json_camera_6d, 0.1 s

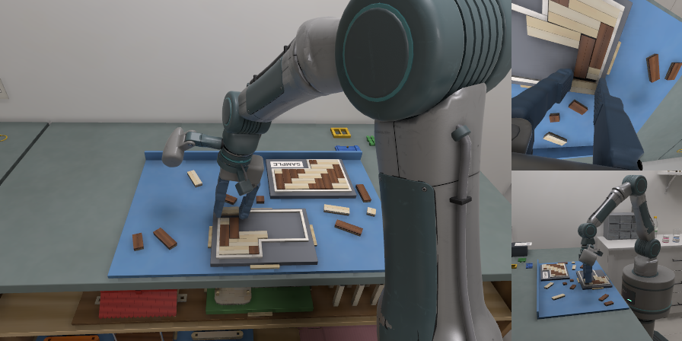R -76 87 774, -24 77 59, -97 -16 -19, 39. Base. Camera 597, 4 -79 -61
{"arm": {"position": [-0.076, 0.087, 0.774], "rotation": [0.052, 0.616, -0.786, -0.969, -0.158, -0.188], "gripper": 0.039}, "base": [0.000, 0.000, 0.000]}

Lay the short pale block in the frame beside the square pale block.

{"arm": {"position": [-0.076, 0.089, 0.775], "rotation": [0.044, 0.615, -0.787, -0.970, -0.162, -0.181], "gripper": 0.037}, "base": [0.000, 0.000, 0.000]}
